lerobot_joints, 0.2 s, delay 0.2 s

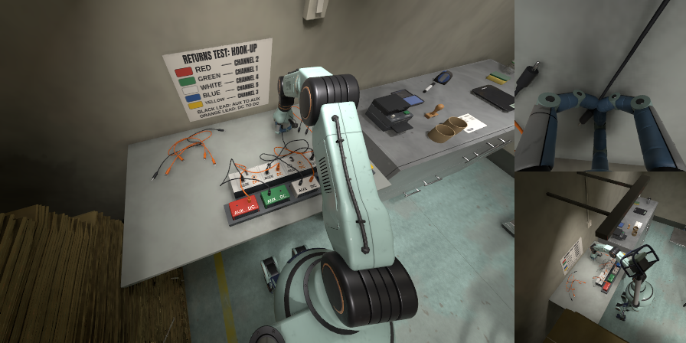R joints 11 53 62 2 57 -84, 619 -129 858, 1 0 -100, 31 95 0, 0, tips 0 -12 131, 2 2 131, -8 4 130. Torso joints 268. Base. Camera 38 189 1503, 51 -17 -85, -31 -95 0
{"j1.pos": 11.3, "j2.pos": 52.7, "j3.pos": 61.6, "j4.pos": 1.8, "j5.pos": 57.2, "j6.pos": -84.0, "grip.pos": 0, "thumb_x.pos": 0.0, "thumb_y.pos": -11.9, "thumb_z.pos": 130.9, "index_x.pos": 1.9, "index_y.pos": 1.6, "index_z.pos": 130.7, "middle_x.pos": -8.4, "middle_y.pos": 4.3, "middle_z.pos": 130.0, "t1.pos": 268.3, "forward.pos": 0.0, "left.pos": 0.0, "turn_left.pos": 0.0}

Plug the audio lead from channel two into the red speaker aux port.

{"j1.pos": 11.4, "j2.pos": 51.2, "j3.pos": 61.4, "j4.pos": 1.8, "j5.pos": 59.0, "j6.pos": -84.0, "grip.pos": 0, "thumb_x.pos": 0.0, "thumb_y.pos": -0.9, "thumb_z.pos": 125.0, "index_x.pos": -13.1, "index_y.pos": -7.4, "index_z.pos": 118.8, "middle_x.pos": 3.7, "middle_y.pos": -2.7, "middle_z.pos": 121.2, "t1.pos": 268.3, "forward.pos": -0.2, "left.pos": 0.2, "turn_left.pos": 0.0}
